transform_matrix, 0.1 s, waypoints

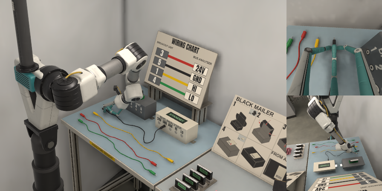R 530 215 856, -5 72 -69, 89 -28 -36, 23, tips 0 -16 201, 13 8 200, 20 -11 176. Camera -711 -1419 2122, 59 64 -49, 74 -67 1
matrix: 0.449 0.892 -0.053 0.530 0.638 -0.279 0.718 0.215 0.626 -0.356 -0.694 0.856; gripper: 0.023; thumb: 0.000 -0.016 0.201; index: 0.013 0.008 0.200; middle: 0.020 -0.011 0.176

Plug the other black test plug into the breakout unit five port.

matrix: 0.450 0.891 -0.055 0.529 0.640 -0.279 0.716 0.216 0.623 -0.357 -0.696 0.855; thumb: 0.000 -0.016 0.200; index: 0.011 0.011 0.199; middle: 0.019 -0.011 0.177
